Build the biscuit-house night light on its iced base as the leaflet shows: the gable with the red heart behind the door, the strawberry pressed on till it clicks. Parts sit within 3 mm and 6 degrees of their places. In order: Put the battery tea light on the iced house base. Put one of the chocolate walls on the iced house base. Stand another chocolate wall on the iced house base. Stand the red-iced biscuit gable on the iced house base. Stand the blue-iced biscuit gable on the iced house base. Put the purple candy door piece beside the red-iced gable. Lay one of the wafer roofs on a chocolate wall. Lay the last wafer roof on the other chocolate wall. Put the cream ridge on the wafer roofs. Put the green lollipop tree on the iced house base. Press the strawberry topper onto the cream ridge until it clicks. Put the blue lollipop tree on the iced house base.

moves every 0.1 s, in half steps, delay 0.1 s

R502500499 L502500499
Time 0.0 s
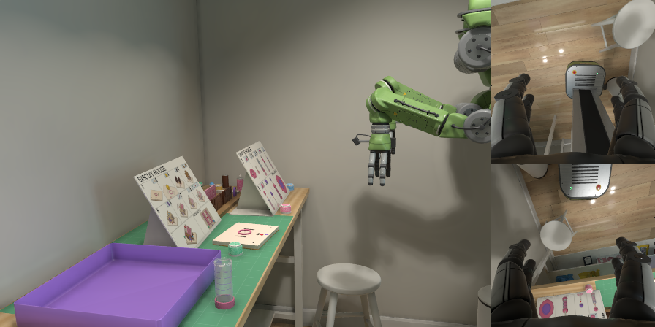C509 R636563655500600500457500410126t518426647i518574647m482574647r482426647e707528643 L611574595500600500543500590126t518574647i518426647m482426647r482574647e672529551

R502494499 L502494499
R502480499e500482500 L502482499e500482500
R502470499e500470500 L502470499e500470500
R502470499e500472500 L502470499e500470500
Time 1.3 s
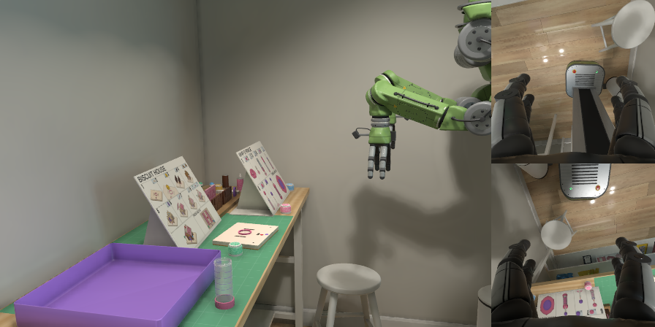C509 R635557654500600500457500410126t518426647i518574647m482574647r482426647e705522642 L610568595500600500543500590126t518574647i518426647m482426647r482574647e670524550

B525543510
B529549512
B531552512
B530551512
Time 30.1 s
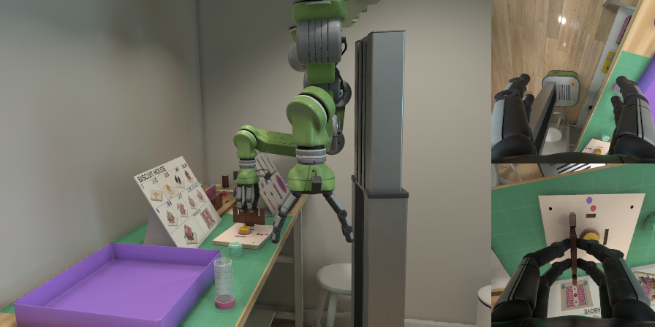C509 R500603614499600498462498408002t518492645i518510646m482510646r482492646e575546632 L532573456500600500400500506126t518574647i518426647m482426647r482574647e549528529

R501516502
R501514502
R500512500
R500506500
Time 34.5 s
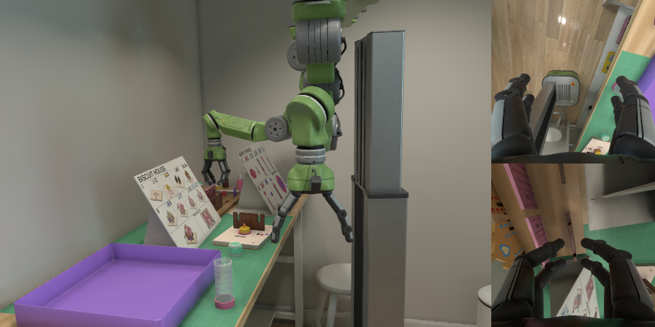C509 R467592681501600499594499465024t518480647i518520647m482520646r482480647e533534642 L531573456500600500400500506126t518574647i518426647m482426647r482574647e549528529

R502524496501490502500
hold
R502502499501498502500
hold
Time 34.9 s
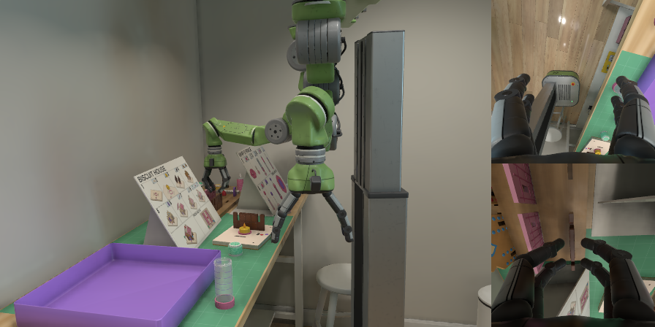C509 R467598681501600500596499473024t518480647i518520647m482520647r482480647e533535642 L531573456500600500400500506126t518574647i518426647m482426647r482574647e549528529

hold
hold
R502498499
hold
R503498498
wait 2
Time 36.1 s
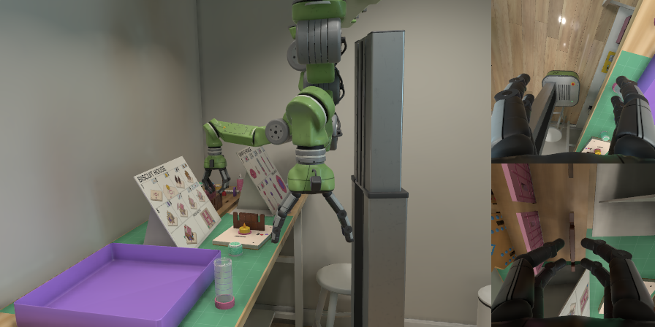C509 R467599681500600500596500474024t518480647i518520647m482520647r482480647e533536642 L531573456500600500400500506126t518574647i518426647m482426647r482574647e549528529

R500530500499500503500
R502522499
R503510501
hold
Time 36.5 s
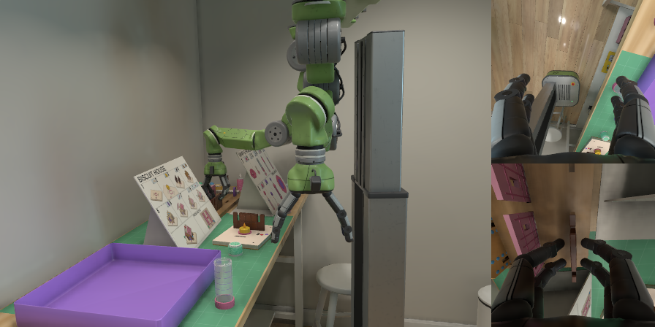C509 R466606681500600500596500474024t518480647i518520647m482520647r482480647e533538642 L531573456500600500400500506126t518574647i518426647m482426647r482574647e549528529

hold
hold
Rt500506500i500495500m500495500r500505500
hold
Rt500506500i500495500m500495500r500505500
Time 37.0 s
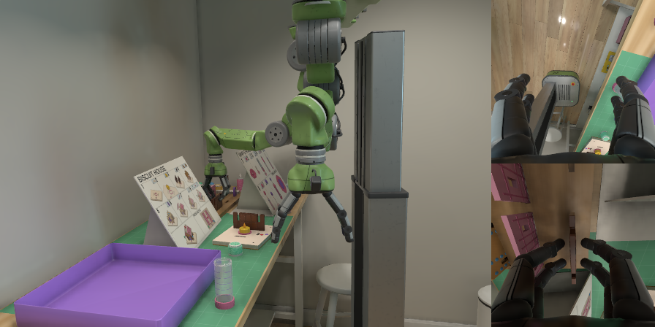C509 R467606681499600500596501474022t518481647i518519647m482519647r482481647e533538642 L531573456500600500400500506126t518574647i518426647m482426647r482574647e549528529

Rt500506500i500495500m500495500r500505500
Rt500506500i500495500m500495500r500505500
Rt500506500i500495500m500495500r500505500
Ri500495500m500495500r500506500
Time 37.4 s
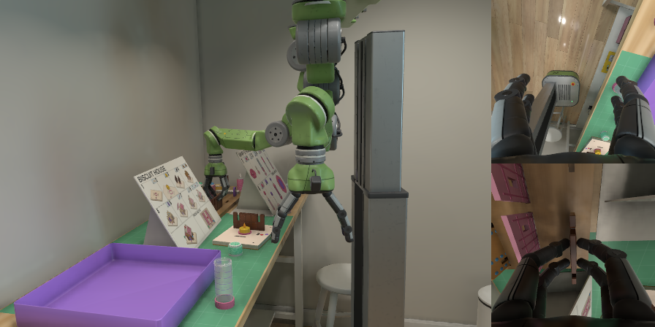C509 R467606681499600500596501474007t518490647i518513647m482513647r482487647e533538642 L531573456500600500400500506126t518574647i518426647m482426647r482574647e549528529

Rt500500499i500499500m500499500r500506500
Rt500506497i500492497m500493497r500507497
R502500499t500515492i500480490m500481490r500518490
Rt500522488i500470482m500470482r500528482
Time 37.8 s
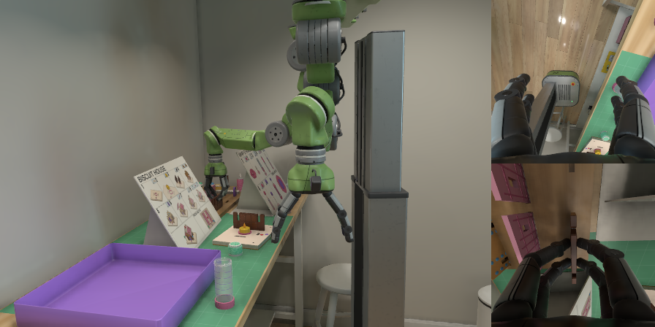C509 R467606681499600500596501474005t518491647i518512647m482511647r482491648e533538642 L531573456500600500400500506126t518574647i518426647m482426647r482574647e549528529

Rt500523487i500468480m500468480r500530481
R502492499i500468481m500469481
R503478501m500469482r500529482
R502458499500506500500t500522488
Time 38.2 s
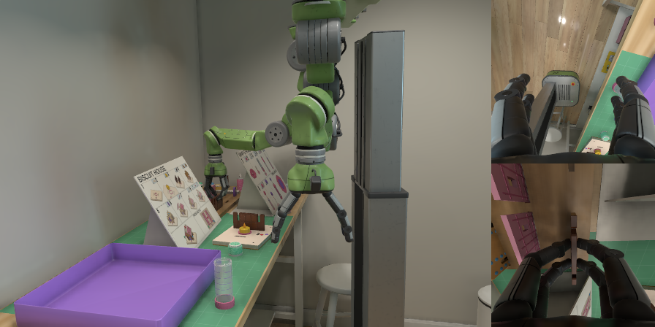C509 R467606681499600500596501474002t518493646i518510646m482510646r482492646e533538642 L531573456500600500400500506126t518574647i518426647m482426647r482574647e549528529

R502436499500514500500
R503422493500524500500
R506416487499534498500
R509420476499538498500
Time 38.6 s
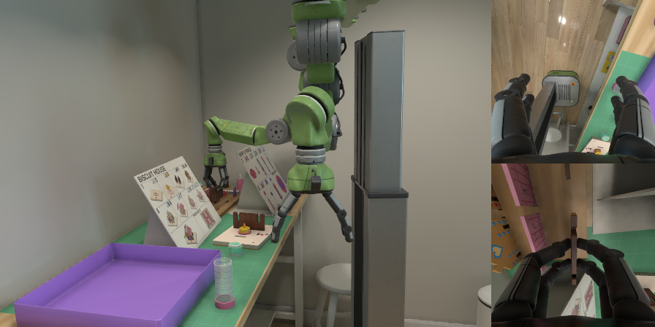C509 R467594681499600500593501464002t518493646i518510646m482510646r482492646e534535641 L531573456500600500400500506126t518574647i518426647m482426647r482574647e549528529

R512432467499540498500
R516444457499540498500
R517454447499540498500
R520468438499540498500
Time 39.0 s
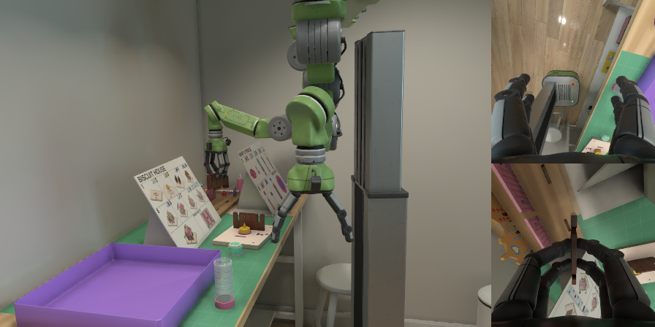C509 R469579674499600500579501439002t518493646i518510646m482510646r482492646e536532638 L531573456500600500400500506126t518574647i518426647m482426647r482574647e549528529

R525480426499538498500
R528494417499538498500
R530504408497540499500
R531512401497540499500
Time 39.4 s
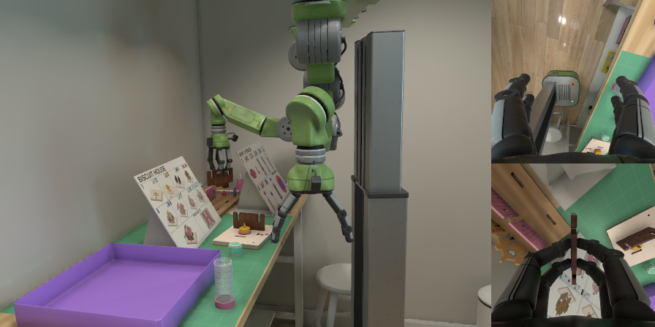C509 R473575659499600501559501419002t518493646i518510646m482510646r482492646e543533633 L531573456500600500400500506126t518574647i518426647m482426647r482574647e549528529

R533518397499540498500
R533520397499540498500
R533520397497538499500
R533520397497538499500
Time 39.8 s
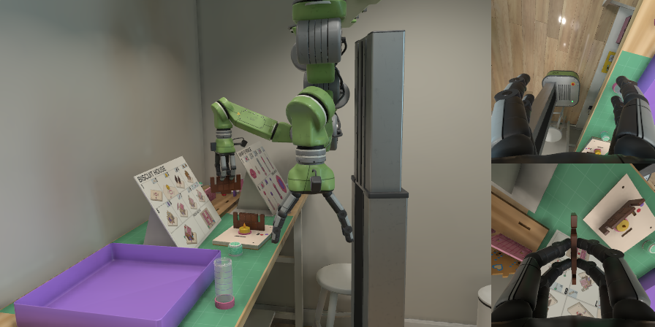C509 R480578638499600501533501406002t518493646i518510646m482510646r482492646e553538628 L532573456500600500400500506126t518574647i518426647m482426647r482574647e549528529

R534520399497540499500
R533522402497540499500
R531526406497538499500
R528534412497540499500
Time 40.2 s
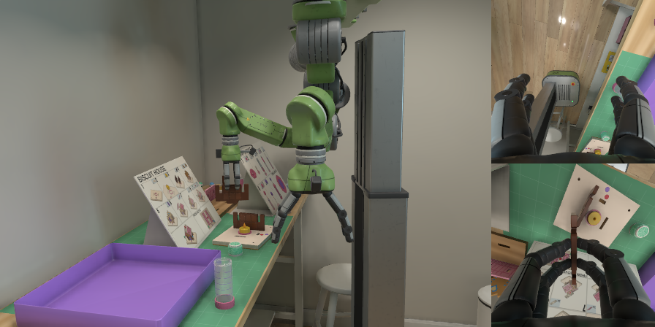C509 R486582616499600501505501400002t518493646i518510646m482510646r482492646e559542628 L532573456500600500400500506126t518574647i518426647m482426647r482574647e549528529

R526540420497540499500
R521546435497538499500
R516554450497536499500
R511550468497528499500
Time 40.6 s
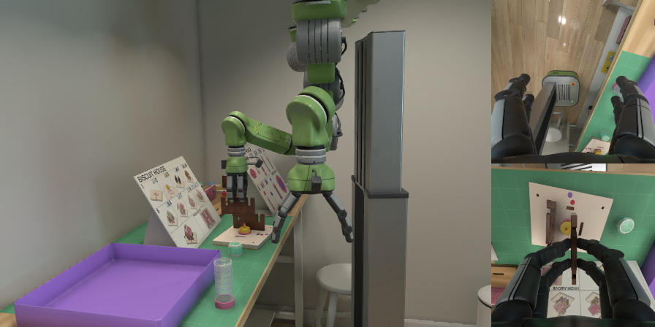C509 R491590599500600501477501403002t518493646i518510646m482510646r482492646e559548629 L532573456500600500400500506126t518574647i518426647m482426647r482574647e549528529

R507540484497520499500
R502524496498512501500
R500510500498504501500
hold
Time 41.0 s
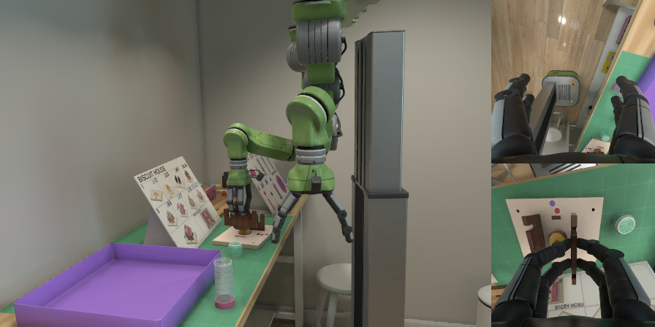C509 R492599595500600501461501408002t518493646i518510646m482510646r482492646e559550630 L531573456500600500400500506126t518574647i518426647m482426647r482574647e549528529

hold
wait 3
R502500503
hold
hold
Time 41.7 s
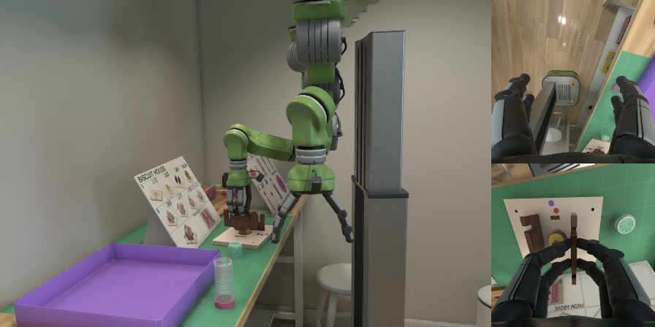C509 R492599595500600500461500408002t518493646i518510646m482510646r482492646e560550630 L532573456500600500400500506126t518574647i518426647m482426647r482574647e549528529

hold
R499508503
R499516503498498501500
R499522503
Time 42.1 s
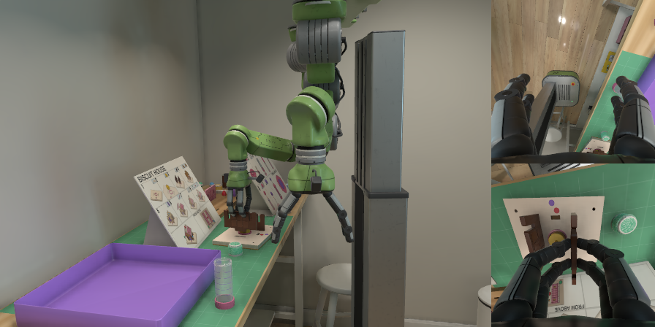C509 R492601595500600500462500408002t518493646i518510646m482510646r482492646e560550630 L532573456500600500400500506126t518574647i518426647m482426647r482574647e549528529

R499524503498498501500
R499522503
R500516500
R501514502
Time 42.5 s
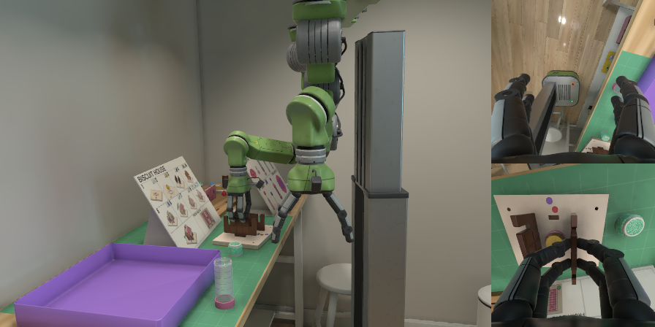C509 R492605595500600499463499407002t518493646i518510646m482510646r482492646e561551630 L532573456500600500400500506126t518574647i518426647m482426647r482574647e549528529

R501512502
Rt500521489i500468480
hold
hold
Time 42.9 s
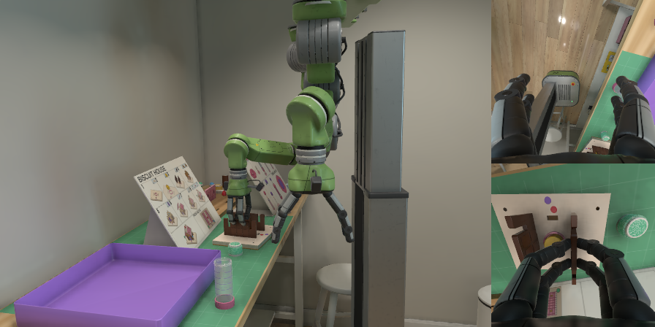C509 R492607595500600499463499407002t519493646i518510646m482510646r482492646e561551630 L532573456500600500400500506126t518574647i518426647m482426647r482574647e549528529

R501502502t500511495i500482492m500483492r500516492 L501508502
R501500502t500500499i500499500m500499500r500501500 L499518503
R501490502t500499500i500501500m500501500r500499500 L499524503
R501476502500498500500t500499500i500501500m500501500r500499500 L499522503
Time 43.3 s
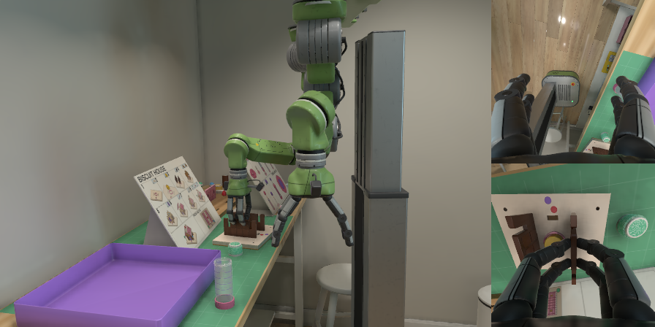C509 R492607595500600499463499407005t519491647i518511647m482511646r482490647e561551630 L531576456500600500400500506126t518574647i518426647m482426647r482574647e549529529

R498454504500492500500t500499499i500502499m500501499r500499499
R496442512500486500500t500498499i500502499m500502499r500498499 L501502502
R486444534500476500500t500490500i500508500m500509500r500491500
R476454560501468497500
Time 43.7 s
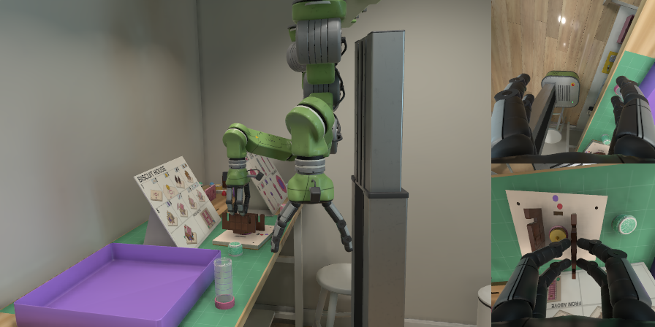C509 R491597597500600499470499405009t519489646i518514646m482513646r482488646e560550630 L531578456500600500400500506126t518574647i518426647m482426647r482574647e549530530

R465464580501464497500i500505501m500505501
R459472594503464498500i500501500
R458476599503464498500
R458478599503466498500
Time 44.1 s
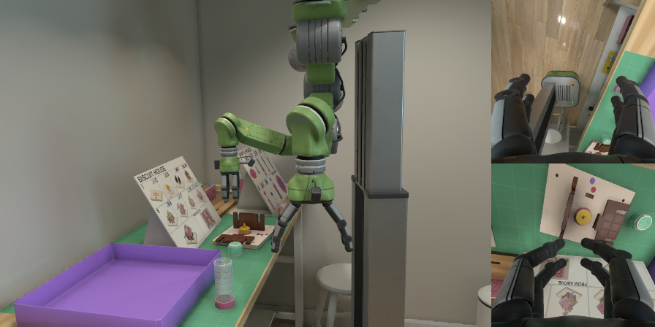C509 R484590615501600499496499400024t519480647i518520647m482520647r482481647e557547628 L531578456500600500400500506126t518574647i518426647m482426647r482574647e549530530

R457480602503466498500
R459482601503466498500
R460484602502466499500
R461484604502466499500
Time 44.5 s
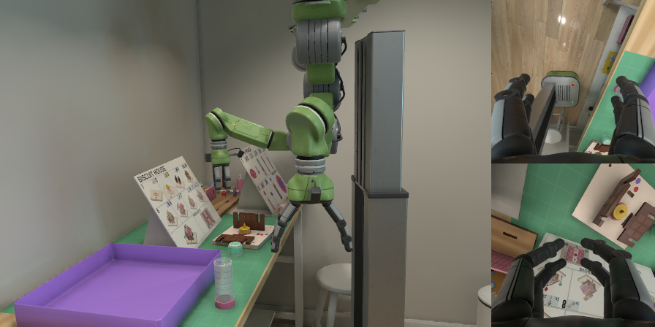C509 R475586636503600500521499402024t519480647i518520647m482520647r482480647e548544628 L531578456500600500400500506126t518574647i518426647m482426647r482574647e549530530

R463486603503466498500
R465488604503466498500
R469490606502468499500
R476492609502468499500
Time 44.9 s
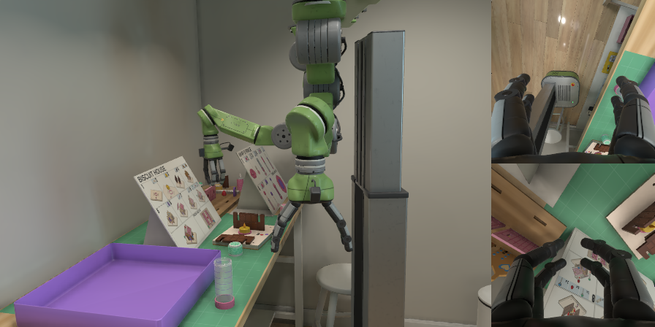C509 R467584658505600501544499410024t519480647i518520647m482520647r482480647e537539634 L531578457500600500400500506126t518574647i518426647m482426647r482574647e549530530

R486498610501466502500
R496504611499466503500
R502508609499468506500
R508510608499468506500
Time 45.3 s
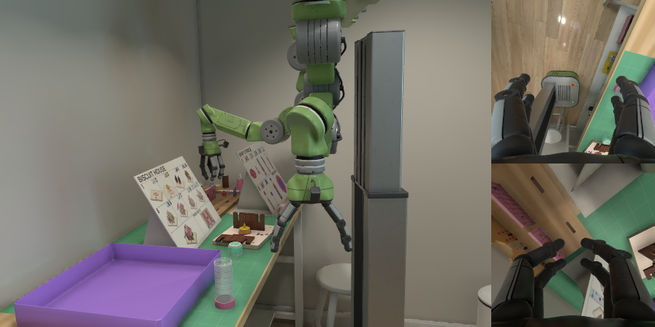C509 R464584681504600501564498424024t519480647i518520647m482520647r482480647e528535642 L531578457500600500400500506126t518574647i518426647m482426647r482574647e549530530

R510512600499470506500
R510510588500476504500
R508508566500482504500
R506504541502488503500
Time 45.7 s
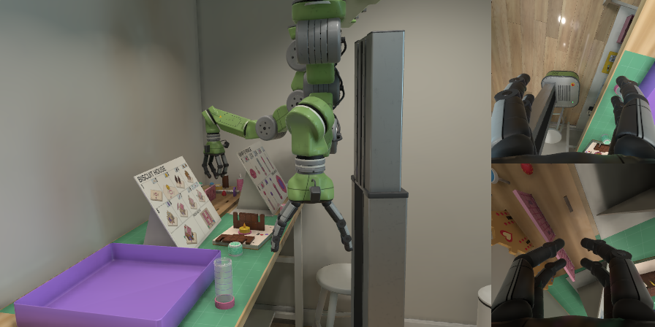C509 R465586701501600499578499438024t519480647i518520647m482520647r482480647e525533652 L531578457500600500400500506126t518574647i518426647m482426647r482574647e549530530

R504502518
hold
hold
hold
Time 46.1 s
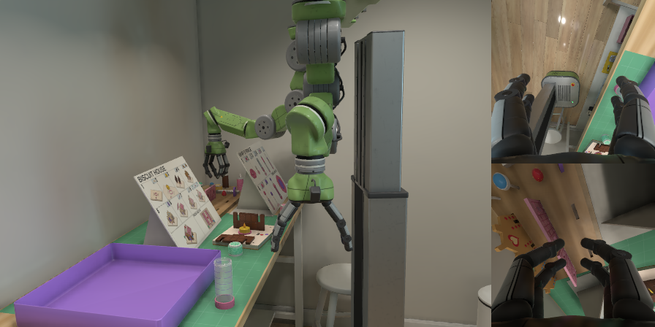C509 R466587705500600500581500441024t519480647i518520647m482520647r482480647e524532655 L531578457500600500400500506126t518574647i518426647m482426647r482574647e549530530

R502498499 L502500499
hold
R502498499
R502496496
hold
R502498499
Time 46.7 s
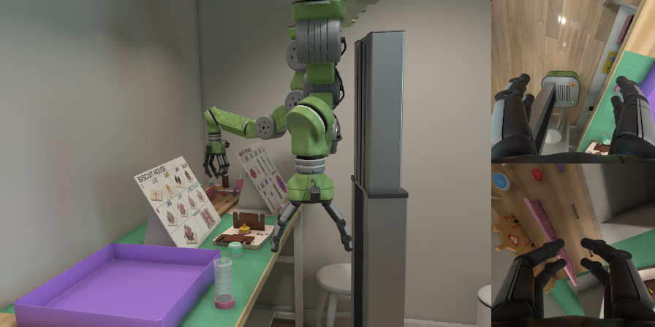C509 R466587704500600500580500441024t519480647i518520647m482520647r482480647e524532655 L531578457500600500400500506126t518574647i518426647m482426647r482574647e549530530

hold
hold
B503496504
B510487516
B518476530
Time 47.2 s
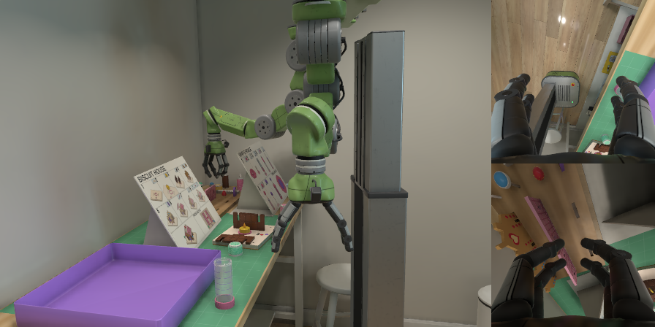C509 R464586704500600501581500441024t519480647i518520647m482520647r482480647e524532655 L532578457500600500400500505126t518574647i518426647m482426647r482574647e549530530

B522471537
R492510511497500499500 B520474533
B512484519
R504496494
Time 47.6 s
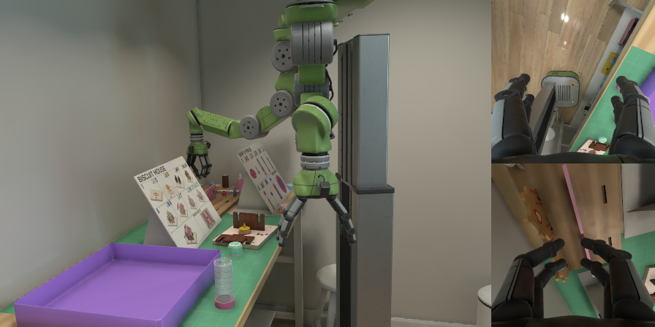C509 R444588706500600499586499449024t519480647i518520647m482520647r482480647e509532661 L535577466500600500400500496126t518574647i518426647m482426647r482574647e546530539

hold
hold
hold
hold
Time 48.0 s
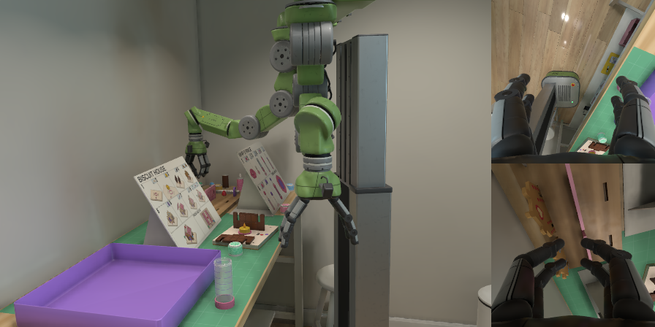C509 R445586703500600500586501450024t519480647i518520647m482520647r482480647e508533661 L537578464499600501400499495126t518574647i518426647m482426647r482574647e546530539

hold
hold
hold
hold
